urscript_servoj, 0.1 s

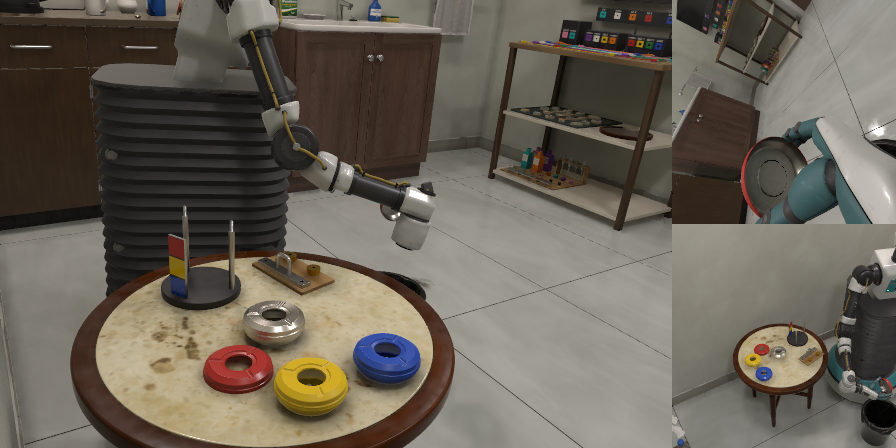R joints 28 18 60 101 -78 2, 480 -132 518, -29 96 3, 90 28 -33, 92, tips 14 -8 124, 24 99 126, 7 99 126, -10 43 56, -22 42 51. Torso joints 138. Base. Camera -12 -1468 1030, 22 90 -38, 97 -21 6
servoj([0.4887, 0.3201, 1.0408, 1.7630, -1.3685, 0.0274])
rq_move(12)
set_thumb([0.014, -0.008, 0.124])
set_index([0.024, 0.099, 0.126])
set_middle([0.007, 0.099, 0.126])
set_ring([-0.010, 0.043, 0.056])
set_little([-0.022, 0.042, 0.051])
set_torso([0.138])
set_base([0.000, 0.000, 0.0000])

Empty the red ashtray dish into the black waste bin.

servoj([0.4806, 0.3516, 1.1836, 1.6378, -1.3823, -0.0380])
rq_move(51)
set_thumb([0.015, 0.013, 0.127])
set_index([0.023, 0.086, 0.127])
set_middle([0.006, 0.088, 0.126])
set_ring([-0.011, 0.042, 0.056])
set_little([-0.021, 0.042, 0.051])
set_base([0.000, 0.000, 0.0001])
